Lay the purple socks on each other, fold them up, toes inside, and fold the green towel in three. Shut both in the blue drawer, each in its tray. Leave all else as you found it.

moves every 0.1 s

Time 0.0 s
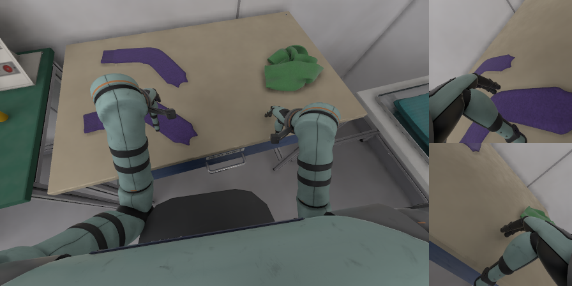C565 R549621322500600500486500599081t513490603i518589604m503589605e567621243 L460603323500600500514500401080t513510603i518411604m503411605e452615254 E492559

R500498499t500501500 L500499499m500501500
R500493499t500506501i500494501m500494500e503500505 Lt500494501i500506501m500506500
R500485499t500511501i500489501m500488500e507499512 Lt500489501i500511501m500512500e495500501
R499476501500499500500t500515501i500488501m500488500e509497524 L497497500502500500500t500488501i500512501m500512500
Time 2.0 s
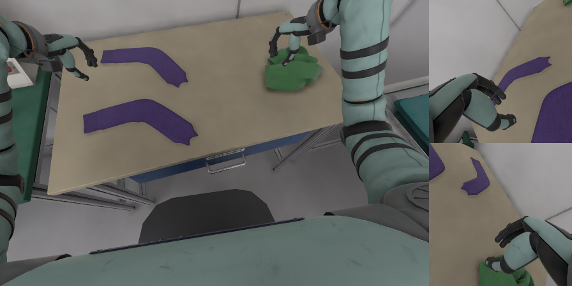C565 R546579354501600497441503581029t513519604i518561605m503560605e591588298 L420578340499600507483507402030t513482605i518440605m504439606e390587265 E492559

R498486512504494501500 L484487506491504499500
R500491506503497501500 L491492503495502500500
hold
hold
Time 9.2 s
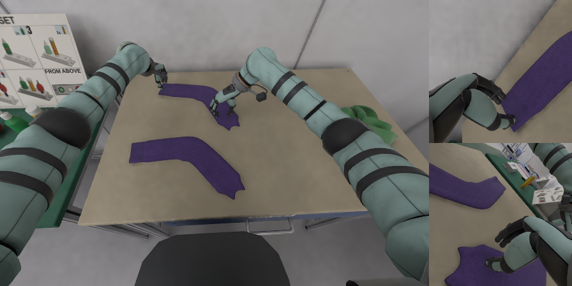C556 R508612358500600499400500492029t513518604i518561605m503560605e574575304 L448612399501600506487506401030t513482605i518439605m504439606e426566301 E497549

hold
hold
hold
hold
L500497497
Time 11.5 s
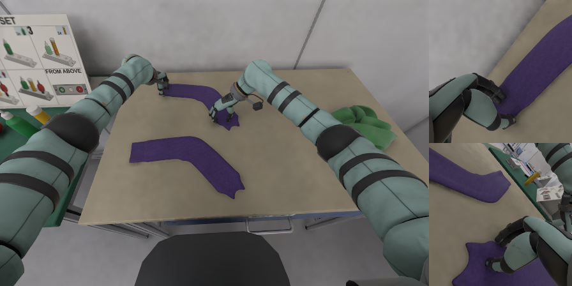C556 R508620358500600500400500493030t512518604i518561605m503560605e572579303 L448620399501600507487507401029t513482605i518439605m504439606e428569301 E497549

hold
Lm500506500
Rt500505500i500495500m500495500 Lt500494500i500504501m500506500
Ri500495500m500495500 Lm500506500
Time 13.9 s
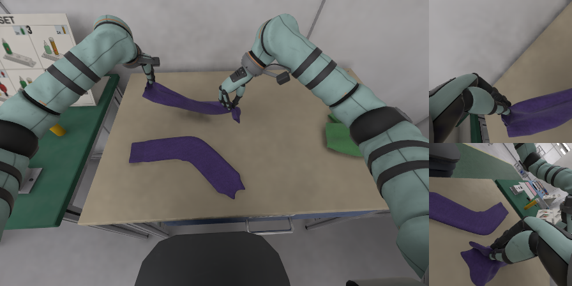C556 R513590344500600500403500474000t512530606i518542606m505542606e585566304 L447589372500600502507502400000t511466606i518459605m504459607e402564292 E497549

R506499484499494500500 L500499472498495500500
R504500491 L501499483499496500500
R501499496
hold
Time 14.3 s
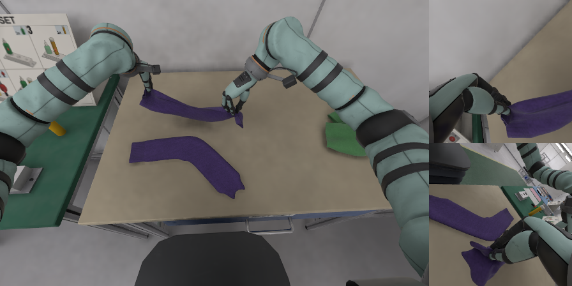C556 R515590340500600500405500469000t512530606i518542606m505542606e587567303 L448589365500600501512501401000t511466606i518459605m504459607e398564290 E497549

L500499499499500500500
hold
hold
hold
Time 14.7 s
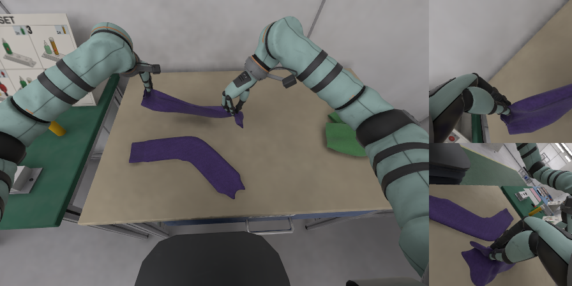C556 R514590339500600499405500469000t512530606i518542606m505542606e587567303 L448590365500600500512500401000t511466606i518459605m504459607e399564290 E497549

L500498499
hold
B492500500
B477500501
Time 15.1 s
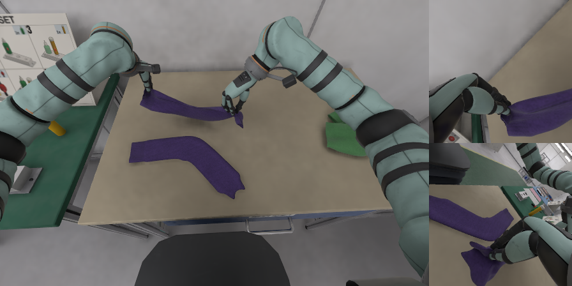C557 R514590339500600499405500469000t512530606i518542606m505542606e587567302 L447590365500600500512500401000t511466606i518459605m504459607e399564289 E497549

B464500501
B460500501
B467500501
B481500501
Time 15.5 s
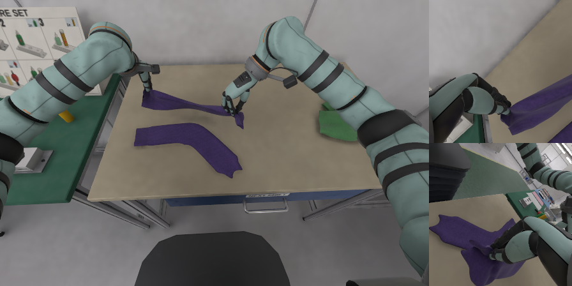C556 R514588340500600501405500469000t512530606i518542606m505542606e588567306 L447588365500600501512501401000t511466606i518459605m504459607e398564293 E497549

hold
hold
hold
hold
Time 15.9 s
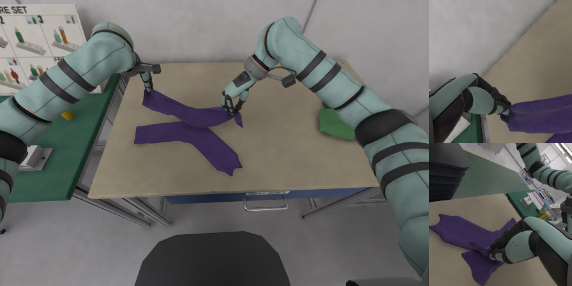C557 R514590339500600498405500469000t512530606i518542606m505542606e587566302 L448591365500600499512499401000t511466606i518459605m504459607e399564288 E497549

hold
hold
hold
hold
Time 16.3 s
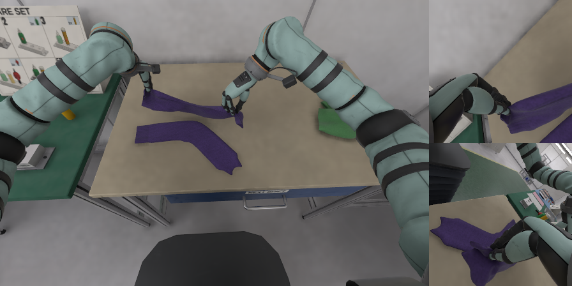C556 R514589340500600500405500469000t512530606i518542606m505542606e587567304 L447589365500600500512500401000t511466606i518459605m504459607e399564291 E497549

hold
hold
hold
R500504496 L500504496
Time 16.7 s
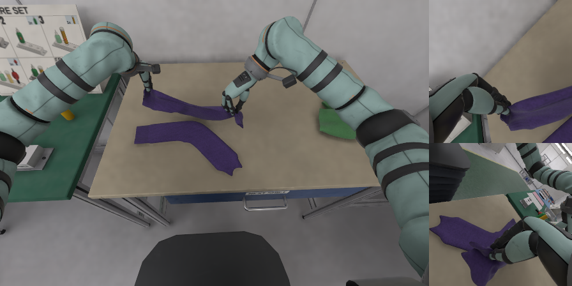C556 R514590339500600499405500469000t512530606i518542606m505542606e587567303 L447590365500600500512500401000t511465606i518459605m504459607e399564290 E497549

R500512495 L500512496
R498519491 L499519492
R496524485 L497524486
R493525478 L494525479
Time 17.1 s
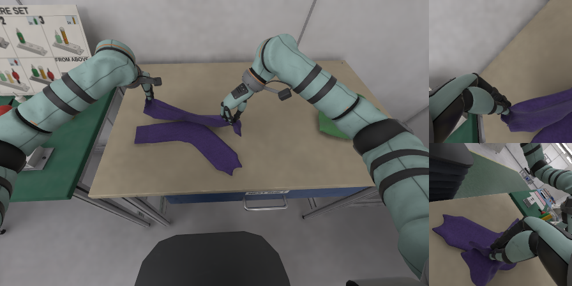C556 R513598336500600499405500469000t512530606i518542606m505542606e588572301 L447598361500600500512500401000t511465606i518460605m503458607e396569287 E497549

R491524473 L491524474
R490523470 L489523471
R490522470 L490522470
R490520471 L490520471
